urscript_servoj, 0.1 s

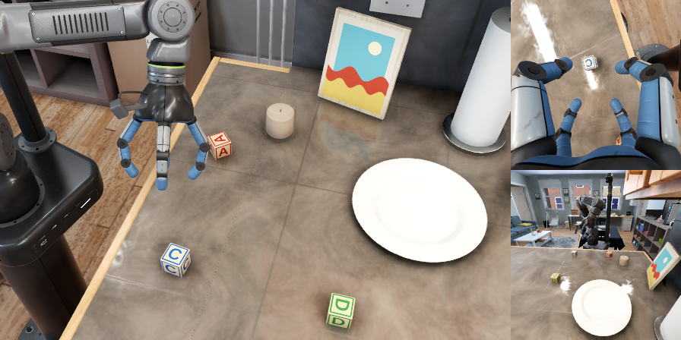R joints 47 23 94 98 130 -98 102, 429 85 174, 18 -46 -87, -56 68 -48, 88, tips 0 -55 147, 48 0 147, 0 48 147, -48 0 146. Camera 868 -344 824, -35 58 -74, 86 52 0
servoj([0.8206, 0.4095, 1.6324, 1.7187, 2.2715, -1.7061, 1.7815])
rq_move(106)
set_thumb([0.000, -0.055, 0.147])
set_index([0.048, 0.000, 0.147])
set_middle([0.000, 0.048, 0.147])
set_ring([-0.048, 0.000, 0.146])

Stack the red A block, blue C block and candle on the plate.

servoj([0.6078, 0.3892, 1.5346, 1.7613, 2.2082, -1.7148, 1.7770])
rq_move(128)
set_thumb([0.000, -0.044, 0.146])
set_index([0.038, 0.000, 0.146])
set_middle([0.000, 0.038, 0.146])
set_ring([-0.038, 0.000, 0.146])
